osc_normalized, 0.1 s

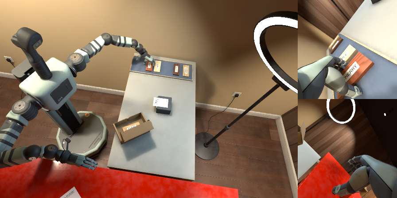R 552 -249 1160, 56 15 -81, 78 21 58, 66, tips 12 0 105, 17 79 105, 4 78 105, -10 79 102. L 366 714 883, 0 0 -100, -92 -39 0, 68, tips 13 1 104, 18 -80 105, 3 -80 105, -11 -80 102. Base. Camera 847 -297 2179, -20 46 -86, 86 50 7

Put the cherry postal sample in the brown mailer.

[0.000, 0.000, 0.000, 0.000, 0.000, 0.000, -0.64, 0.000, 0.000, 0.000, 0.000, 0.000, 0.000, 0.000, 0.000, 0.000, 0.000, 0.000, 0.000, 0.000, 0.000, 0.000, 0.000, 0.000, 0.000, -0.68, 0.000, 0.000, 0.000, 0.000, 0.000, 0.000, 0.000, 0.000, 0.000, 0.000, 0.000, 0.000, 0.000, 0.000, 0.000]
